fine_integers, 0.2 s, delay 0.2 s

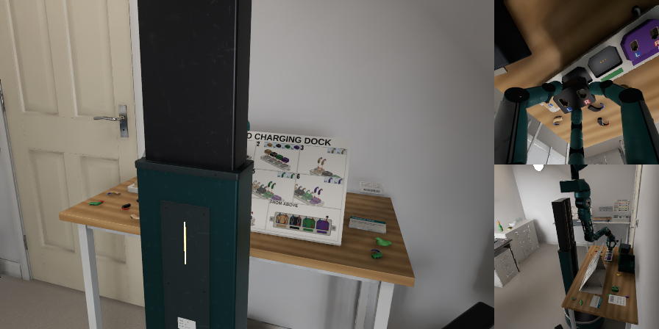R 274 336 88, -2 3 -100, -90 -43 1, 45, tips 0 -33 152, 25 15 152, -26 15 152. Base. Camera -760 -312 446, 92 28 -27, 30 -95 3
27400,33562,8808,-26462,16699,567,4544,0,-3309,15181,2548,1471,15168,-2646,1528,15180,0,0,0

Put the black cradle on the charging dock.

27436,33680,6644,-27204,15709,34,3095,0,-1814,14679,1543,468,14669,-1544,227,14580,-7,0,0
